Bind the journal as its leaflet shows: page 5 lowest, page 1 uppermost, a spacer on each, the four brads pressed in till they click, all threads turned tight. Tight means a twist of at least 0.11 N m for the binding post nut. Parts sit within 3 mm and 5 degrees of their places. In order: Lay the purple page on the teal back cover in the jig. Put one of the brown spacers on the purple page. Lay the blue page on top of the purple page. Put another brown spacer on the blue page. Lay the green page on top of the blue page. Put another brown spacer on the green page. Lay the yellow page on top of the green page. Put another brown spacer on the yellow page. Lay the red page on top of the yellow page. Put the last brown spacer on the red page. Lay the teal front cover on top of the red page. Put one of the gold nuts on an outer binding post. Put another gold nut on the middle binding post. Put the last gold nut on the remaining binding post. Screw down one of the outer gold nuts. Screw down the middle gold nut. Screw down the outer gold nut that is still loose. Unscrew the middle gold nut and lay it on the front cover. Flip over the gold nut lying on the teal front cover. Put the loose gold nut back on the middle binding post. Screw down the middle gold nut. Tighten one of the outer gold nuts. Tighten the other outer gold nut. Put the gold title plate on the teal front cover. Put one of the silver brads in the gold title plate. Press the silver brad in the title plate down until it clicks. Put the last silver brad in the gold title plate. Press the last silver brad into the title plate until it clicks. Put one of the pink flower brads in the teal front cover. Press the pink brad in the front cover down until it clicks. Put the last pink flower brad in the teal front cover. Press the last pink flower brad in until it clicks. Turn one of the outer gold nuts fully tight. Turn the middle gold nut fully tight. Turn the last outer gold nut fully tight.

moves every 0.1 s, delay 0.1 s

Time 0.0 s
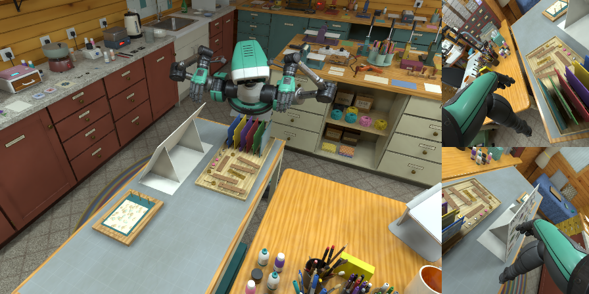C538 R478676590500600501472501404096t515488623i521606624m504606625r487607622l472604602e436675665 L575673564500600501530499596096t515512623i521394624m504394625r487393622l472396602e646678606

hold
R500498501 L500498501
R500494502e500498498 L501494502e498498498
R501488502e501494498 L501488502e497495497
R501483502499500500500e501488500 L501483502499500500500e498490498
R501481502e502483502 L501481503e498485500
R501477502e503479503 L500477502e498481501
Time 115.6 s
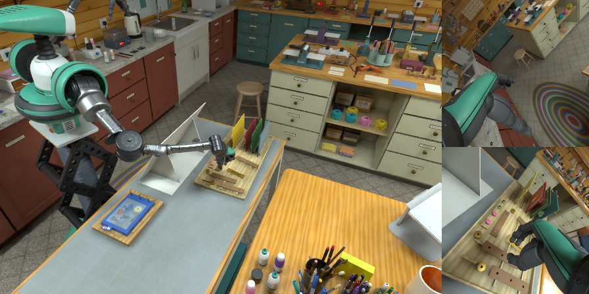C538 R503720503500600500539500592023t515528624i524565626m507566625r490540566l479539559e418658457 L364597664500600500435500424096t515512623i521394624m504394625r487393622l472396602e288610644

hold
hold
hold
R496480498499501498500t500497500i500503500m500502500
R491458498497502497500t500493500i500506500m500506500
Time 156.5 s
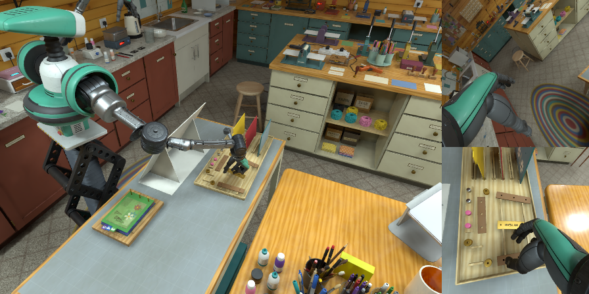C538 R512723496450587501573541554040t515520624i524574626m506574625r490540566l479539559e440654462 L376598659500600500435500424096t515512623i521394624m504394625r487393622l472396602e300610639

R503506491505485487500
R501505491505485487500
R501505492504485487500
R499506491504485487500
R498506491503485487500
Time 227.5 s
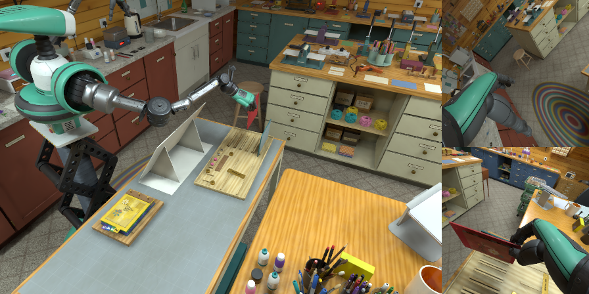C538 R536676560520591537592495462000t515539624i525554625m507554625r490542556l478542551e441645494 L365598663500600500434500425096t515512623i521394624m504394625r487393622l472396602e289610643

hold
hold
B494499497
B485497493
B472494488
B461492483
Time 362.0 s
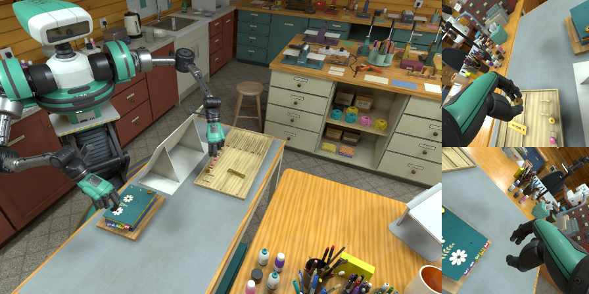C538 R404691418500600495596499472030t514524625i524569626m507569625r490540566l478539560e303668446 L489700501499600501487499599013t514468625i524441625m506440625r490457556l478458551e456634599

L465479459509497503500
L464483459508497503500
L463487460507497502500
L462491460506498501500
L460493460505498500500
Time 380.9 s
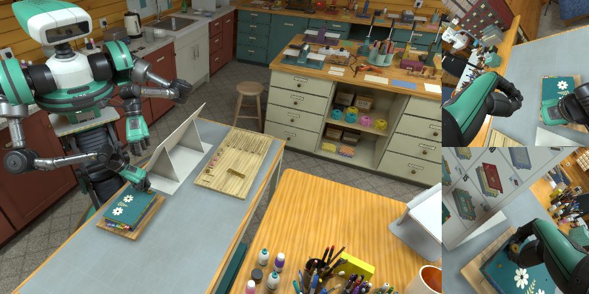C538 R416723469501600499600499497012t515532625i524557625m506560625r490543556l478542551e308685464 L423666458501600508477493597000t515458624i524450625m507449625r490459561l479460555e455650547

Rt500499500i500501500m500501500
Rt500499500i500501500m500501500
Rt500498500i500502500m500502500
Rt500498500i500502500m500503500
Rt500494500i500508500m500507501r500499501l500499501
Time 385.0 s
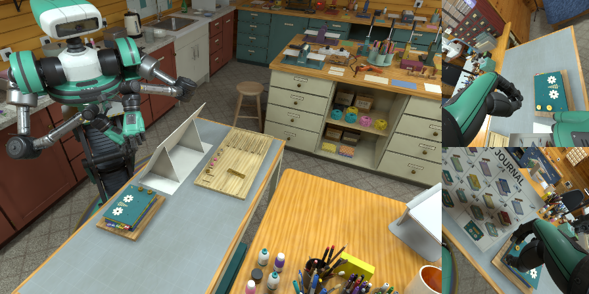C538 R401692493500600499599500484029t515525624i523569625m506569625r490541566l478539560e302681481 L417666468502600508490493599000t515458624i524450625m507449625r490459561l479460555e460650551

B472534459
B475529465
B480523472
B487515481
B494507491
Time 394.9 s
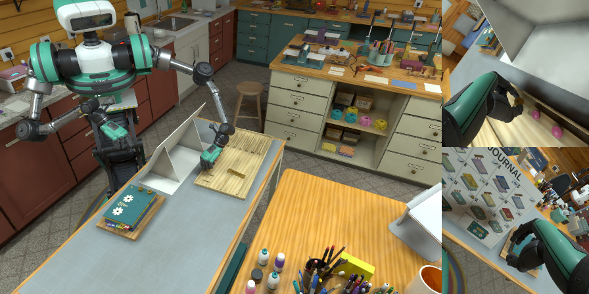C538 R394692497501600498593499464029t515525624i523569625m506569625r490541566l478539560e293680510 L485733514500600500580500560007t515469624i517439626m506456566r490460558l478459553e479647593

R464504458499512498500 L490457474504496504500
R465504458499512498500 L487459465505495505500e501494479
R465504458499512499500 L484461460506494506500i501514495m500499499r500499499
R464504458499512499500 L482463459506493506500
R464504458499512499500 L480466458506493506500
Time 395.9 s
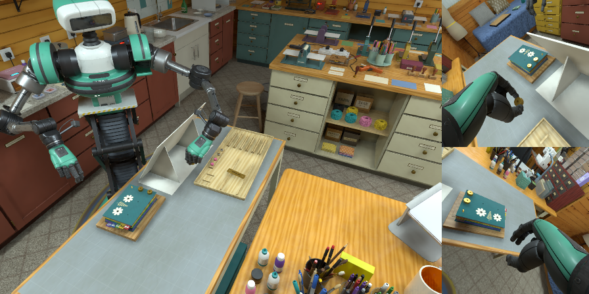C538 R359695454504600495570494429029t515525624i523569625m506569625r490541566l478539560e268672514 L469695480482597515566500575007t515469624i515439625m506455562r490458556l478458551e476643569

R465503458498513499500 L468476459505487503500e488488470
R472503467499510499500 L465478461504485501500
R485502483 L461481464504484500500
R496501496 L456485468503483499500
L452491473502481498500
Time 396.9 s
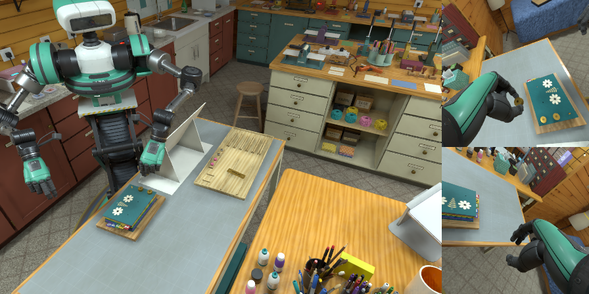C538 R345696437505600493556491418029t515525624i523569625m506569625r490541566l478539560e265670513 L430683451478597513521491597007t515469624i515439625m506455562r490458556l478458551e468636550

L462540521495495491500e500509502
L469543523495498492500
L473546523495500492500
L477550523496501493500
L479551522496501493500
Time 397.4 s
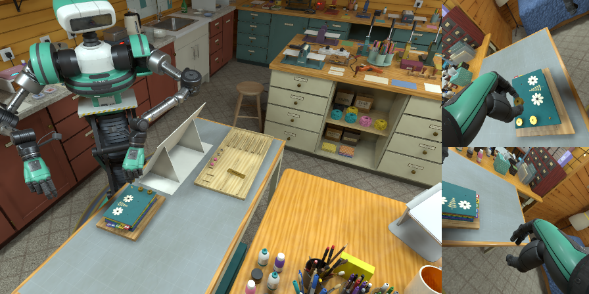C538 R345696437505600493557491418029t515525624i523569625m506569625r490541566l478539560e265670513 L410703461493600504511497599007t515469624i515439625m506455562r490458556l478458551e467642551

L485541517497501495500
L493522509498501497500
hold
hold
hold
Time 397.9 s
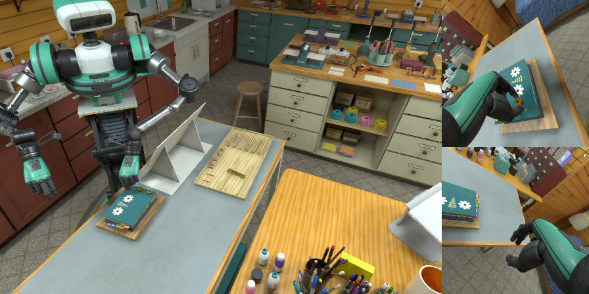C538 R345696437505600493557491418029t515525624i523569625m506569625r490541566l478539560e265670513 L404719468500600499512501599007t516469624i515439625m506455562r490458556l478458551e465650552

hold
hold
L501501500
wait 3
L499503508e503496503
L499506514
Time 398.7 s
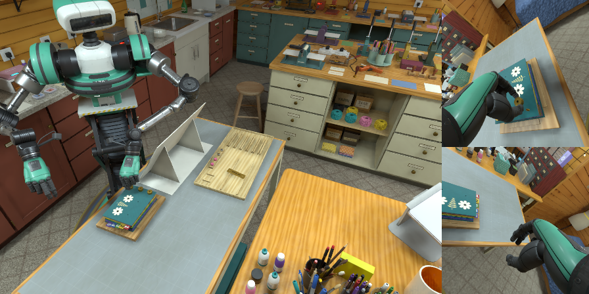C538 R345696437505600493557491418029t515525624i523569625m506569625r490541566l478539560e265670513 L404719468500600499512500599007t516469624i515439625m506455562r490458556l478458551e465650552

L499507513
L500509508
L500508503
L500508501
L500508500
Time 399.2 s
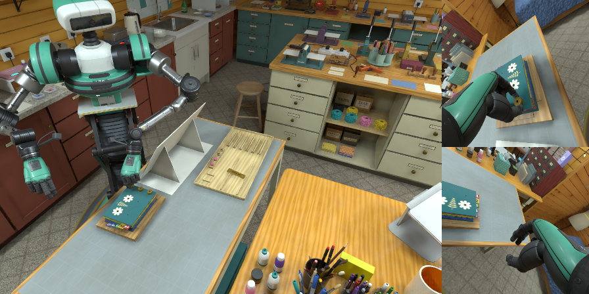C538 R345696437505600493557491418029t515525624i523569625m506569625r490541566l478539560e265669514 L404722472500600499512501599007t515469624i515439625m506455562r490458556l478458551e466651554

L500509500501500500500
hold
hold
hold
Lt501489497i501510497r500499500
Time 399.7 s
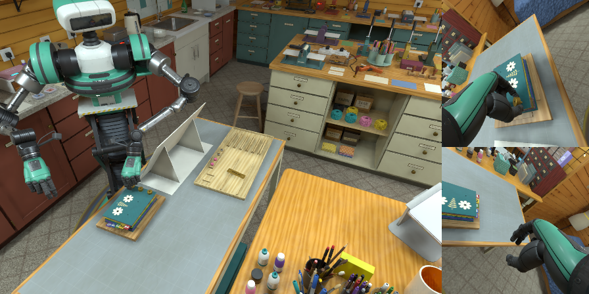C538 R345696437505600493557491418029t515525624i523569625m506569625r490541566l478539560e265669514 L404723472500600500512500599007t515469624i515439625m506455562r490458556l478458551e465652554

Lt500496499i500503499
L500502500t500501500i500499500r500501500
L500501500t500501500i500499500r500501500
Lt501502500i500499500
Lt501502500i500498500
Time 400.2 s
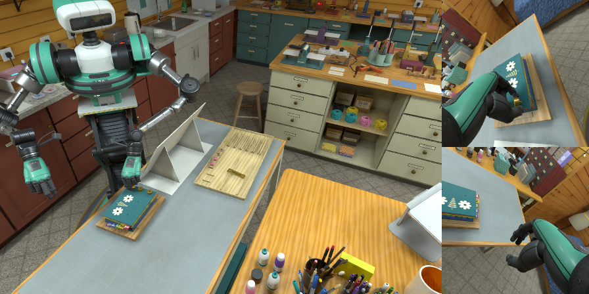C538 R345696437505600493557491418029t515525624i523569625m506569625r490541566l478539560e265669514 L404723472500600500512500599010t515471624i515437625m506455562r490458556l478458551e465652554

L500497500t501505500i500495500m500500502r500500501l500501501
L500495500t500504500i500495500m500503504r500502503
L500495500m500500505r500501506l501502505
Lm500500506l501501504
Lm500500506r500500503
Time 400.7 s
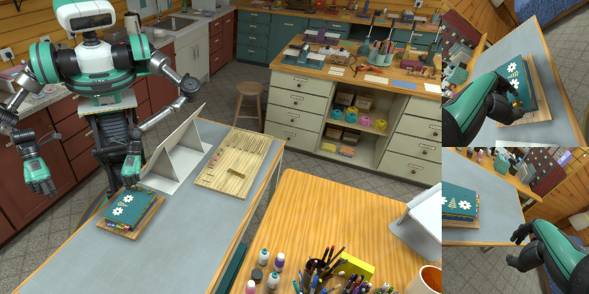C538 R345696437505600493557491418029t515525624i523569625m506569625r490541566l478539560e265669514 L404721472500600500512500599017t515475624i515432625m506456567r490460561l478460554e466651554

Lm500500502r500500502l501501503
Lm500500502r500500502
Lm500500502l500501503
Lm500501503r500500502
L499502501m500500502r500500502
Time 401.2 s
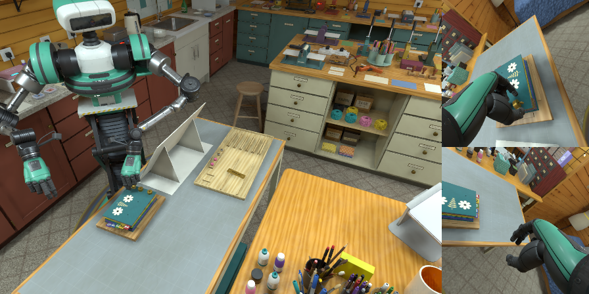C538 R345696437505600493557491418029t515525624i523569625m506569625r490541566l478539560e265669514 L404721472500600500512500599017t515476624i515431626m506457572r490460564l479462558e466651554

Lm500500502l500499501
hold
hold
L504503499
L507505499
L508506499
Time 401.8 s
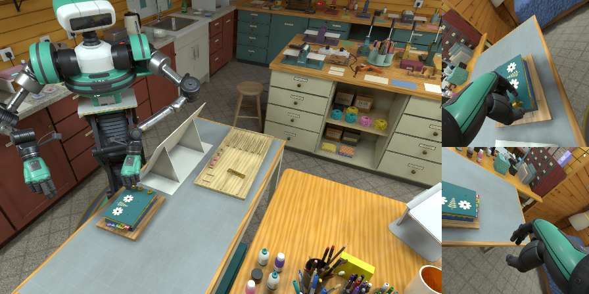C538 R345696437505600493557491418029t515525624i523569625m506569625r490541566l478539560e265669514 L404722472500600500512500599017t515476624i515431625m507457574r490460566l479461559e466651554

L505506499
hold
hold
hold
Lt500495500i500505500
hold
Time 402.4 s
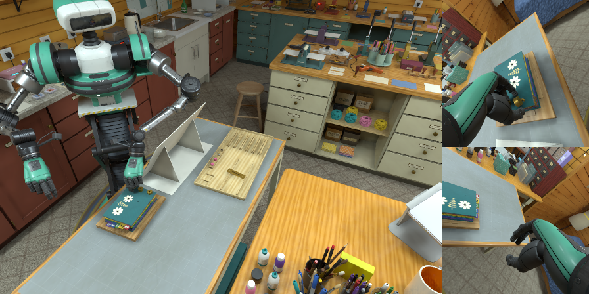C538 R345696437505600493557491418029t515525624i523569625m506569625r490541566l478539560e265669514 L406724472500600500512500599017t515476624i515431625m507457574r490460566l479461559e466651555

Lt500495500i500505500
Lt500496500i500506500
Lt499496500i500506500
Lt499500500i500502500
Lt500496499i501505498m500500499
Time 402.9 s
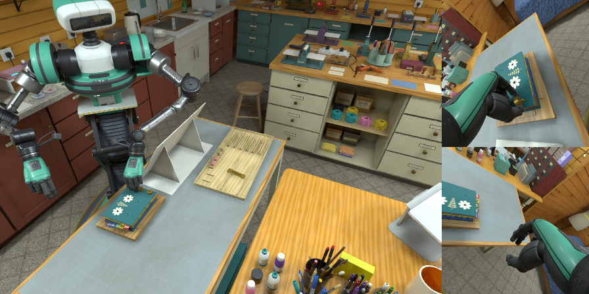C538 R345696437505600493557491418029t515525624i523569625m506569625r490541566l478539560e265669514 L406724472500600500512500599008t515470625i515437626m507457574r490460566l479461559e466651555

Lt501491497i501509496m500500497r500500497l500500498
Lt502488496i502511496l501500497
Lm500500497
Lm500500497r500500497l501499497
Lt501489497m500500497
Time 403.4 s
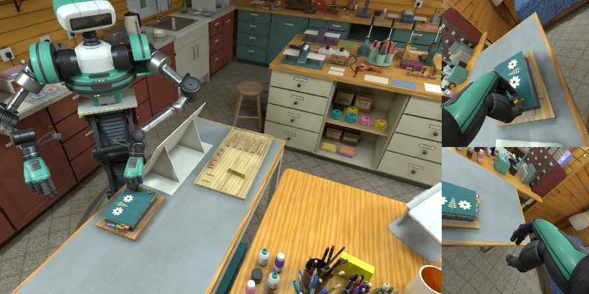C538 R345696437505600493557491418029t515525624i523569625m506569625r490541566l478539560e265669514 L406724472500600500512500599007t515469624i516439625m507457572r491460563l479461557e466651555

Lm500500497r499500497l500500498
Lm500500497r499500497l500500498
hold
L500500500500500499500m500500497r500499497l500499498
L498495499499500495500
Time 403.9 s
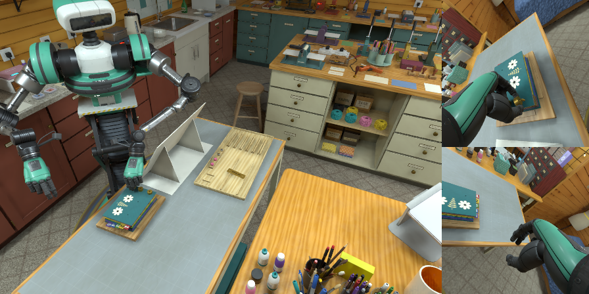C538 R345696437505600493557491418029t515525624i523569625m506569625r490541566l478539560e265669514 L406724472500600500512500599007t515469624i516439625m507457567r490460559l479460553e466651555

L496490497498500490500
L494490494498500485500m500499498r500499499l500499499
L494495491498500481500e483495476
L494499490497500479500e479497473
L494500490497500479500m500499499r500499499l500500499e477498474
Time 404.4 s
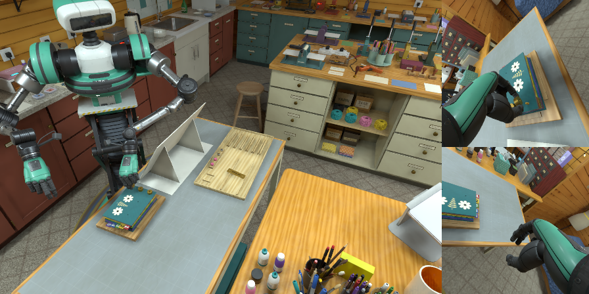C538 R345696437505600493557491418029t515525624i523569625m506569625r490541566l478539560e265669514 L405720470519598498512500599007t515469624i516439625m507456563r490458557l478458552e462651549

L495500490497499479500
L495499490497499479500
L496501491497500479500
L497503491497500479500
L498505491497500479500
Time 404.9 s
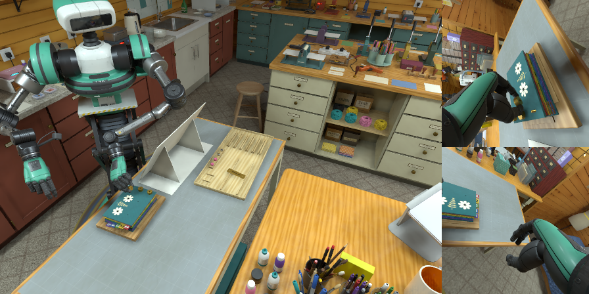C538 R345696437505600493557491418029t515525624i523569625m506569625r490541566l478539560e265670513 L405720465553585494512500599008t515469624i516439625m507455562r490458556l478458551e449651537

L500507492497500479500
L502508492497500480500e472502487
L503509492497500480500e471502489
L502509493498500481500
L502510494498500483500
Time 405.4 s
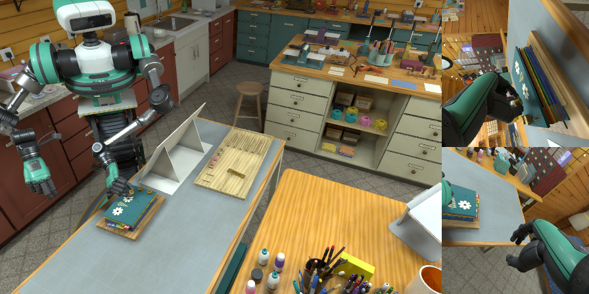C538 R345696437505600493557491418029t515525624i523569625m506569625r490541566l478539560e265670513 L406722460579560490512500599008t515469624i516439625m507455562r490458556l478458551e435653530

L501510496499500489500
L501510498
hold
hold
hold
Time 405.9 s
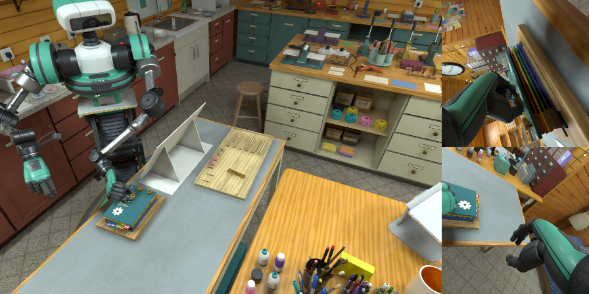C538 R345696437505600493557491418029t515525624i523569625m506569625r490541566l478539560e265669514 L407725458588546490512500599008t515469624i516439625m507455562r490458556l478458551e426657529

Lt501494499i501505499
Lt499500500i500501500
Lt500501500i500499500
Lt500502500i500499500
Lt501502500i500498500
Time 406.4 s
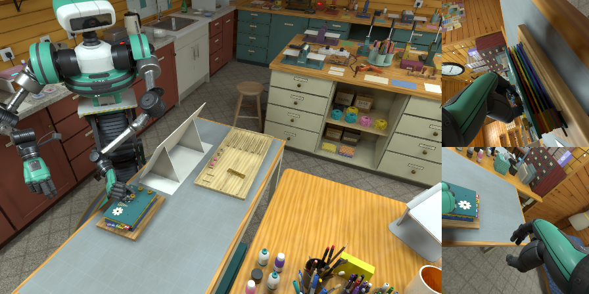C538 R345696437505600493557491418029t515525624i523569625m506569625r490541566l478539560e265669514 L407725458588547490512500599010t515471624i516438625m507455562r490458556l478458551e427657529

Lt500502500i500497500
Lt500502500i500496500m500500501r500500501l500500501
Lt500502500m500501505r500500503l501501504
Li499498500m500502507r500501504l501503504
Lt500501500m500502508r500502507l500501504
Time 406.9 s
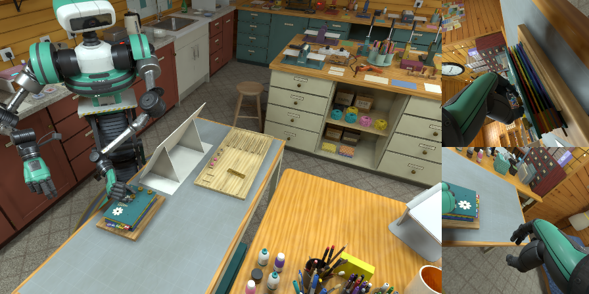C538 R345696437505600493557491418029t515525624i523569625m506569625r490541566l478539560e265669514 L407725458588547490512500599015t515474624i516433625m507455564r490458557l478459552e427657529

Lm500500503r500500504
Li500499500m499500502r500500503l500500502
L500497500500500501500m499500502r500500502
L500489500500500503500l501500502
L501485500500500507500m500500502r500500502
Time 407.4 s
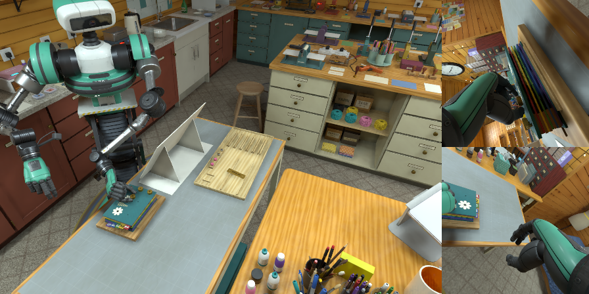C538 R345696437505600493557491418029t515525624i523569625m506569625r490541566l478539560e265669514 L407725458588547490512500599015t515474624i515432625m506457571r490459564l478460557e427657529

L502488500501500513500m500499502r500500502l500500502
L503492500502500517500r500501501
L503494500503500518500
L503494500503500518500l501501501e527489507
L503494499503500519500e526489508
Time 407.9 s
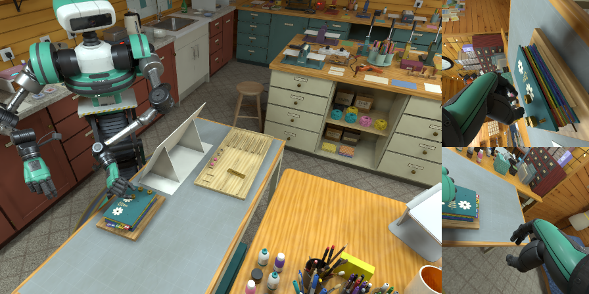C538 R345696437505600493557491418029t515525624i523569625m506569625r490541566l478539560e265669514 L407720458575565491512500599016t515474624i515431626m506456574r490460566l478460559e438652531

L503494499503500519500
L503495500503500519500
L504495500502500519500
L504495500502500519500
L504496500502500518500
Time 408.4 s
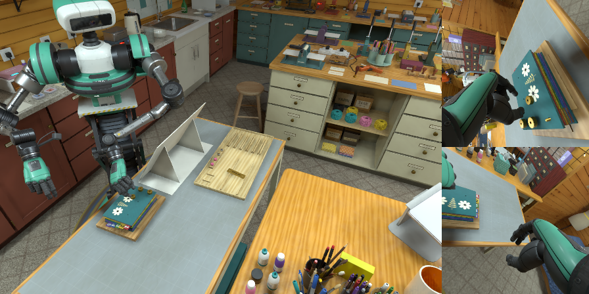C538 R345696437505600493557491418029t515525624i523569625m506569625r490541566l478539560e265670513 L408717458550586494512500599016t515474624i515431626m506456574r490460566l479461560e450649537

L504496500503500518500
L504496500503500519500
L504496500503500519500e518494514
L504496500502500519500
L504496500502500519500
